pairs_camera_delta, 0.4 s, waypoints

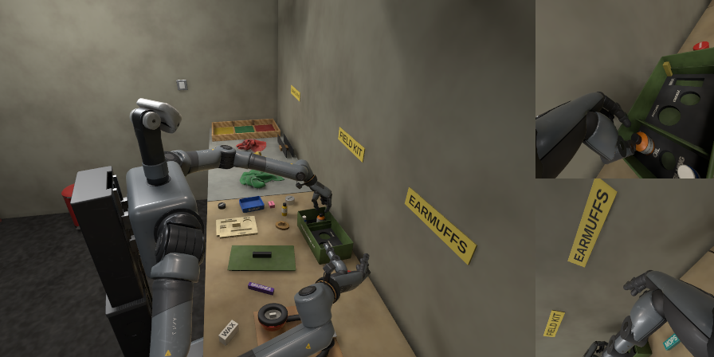R 226 217 852, 10 -51 85, 93 34 10, 96, tips 17 -13 122, 29 106 123, 6 107 125, -18 107 121. L 259 143 1406, 4 88 47, -96 -10 26, 12, tips 17 -27 123, 25 -66 125, 6 -44 75, -13 -40 66. Base. Camera 1709, -1 -88 -48

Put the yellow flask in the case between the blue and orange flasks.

R: position x=+0 y=+0 z=+0 thumb thumb_x=+0 thumb_y=+0 thumb_z=+0 index index_x=+0 index_y=+0 index_z=+0 middle middle_x=+0 middle_y=+0 middle_z=+0 ring ring_x=+0 ring_y=+0 ring_z=+0 | L: position x=-21 y=-35 z=-5 rotation rx=-0.9 ry=-0.2 rz=+0.3 grip=+24 thumb thumb_x=+0 thumb_y=+16 thumb_z=+0 index index_x=+1 index_y=-15 index_z=+0 middle middle_x=+0 middle_y=+0 middle_z=+0 ring ring_x=+0 ring_y=+0 ring_z=+0 | base forward=+0 left=+0 turn_left=+0.0
